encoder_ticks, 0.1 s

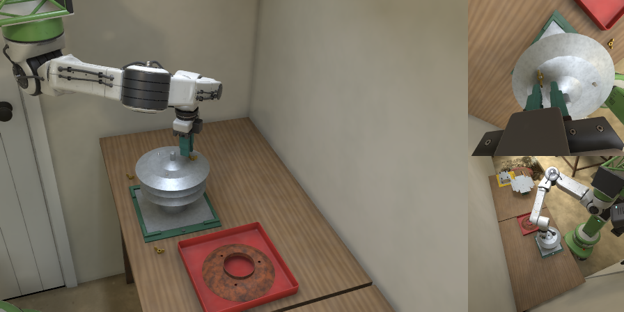R joints 78 103 -112 116 -87 65 -88, 671 -161 214, 0 0 -100, -85 -53 0, 18. Torso joints 560. Base. Camera 4 -1142 1044, 54 61 -58, 78 -63 6
2939,3219,778,3362,1056,2789,1047,18,560,0,0,2048

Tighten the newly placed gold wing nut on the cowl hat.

2932,3210,776,3330,1060,2791,1023,18,560,0,0,2048
